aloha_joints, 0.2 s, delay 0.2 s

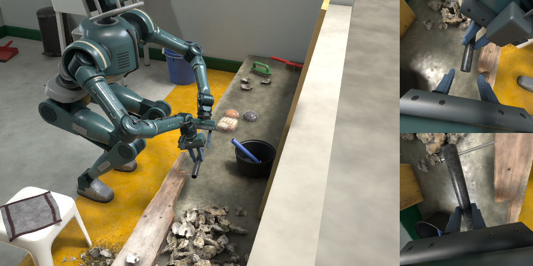R joints 54 24 -90 89 40 -67 -25, 464 -61 325, 29 6 -95, -94 -16 -30, 24. L joints 56 32 -94 86 -99 36 -32, 446 30 337, 10 -56 -82, -99 -17 0, 52. Torso joints 8. Camera 943 -1464 1453, -27 79 -55, 94 33 2
[0.985, 0.562, -1.639, 1.500, -1.733, 0.625, -0.565, 0.48, 0.934, 0.415, -1.567, 1.545, 0.703, -1.170, -0.441, 0.21, 0.008]

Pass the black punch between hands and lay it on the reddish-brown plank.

[0.988, 0.463, -1.662, 1.412, -1.742, 0.615, -0.548, 0.07, 0.934, 0.415, -1.567, 1.545, 0.702, -1.169, -0.441, 0.00, 0.009]
